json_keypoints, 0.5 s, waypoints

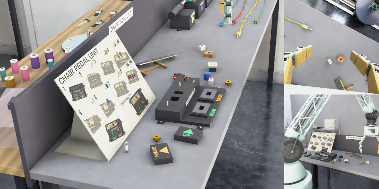R 672 -326 160, -2 -1 -100, -31 95 0, 142. Camera 274 1689 864, 33 -82 -47, -94 -35 -6
{"arm": {"points": [674.3, -325.3, 280.2, 697.7, -403.2, 160.5, 647.0, -249.4, 160.0]}}

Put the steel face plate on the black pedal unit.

{"arm": {"points": [823.0, -238.7, 269.8, 876.1, -299.7, 149.8, 770.4, -177.0, 149.9]}}
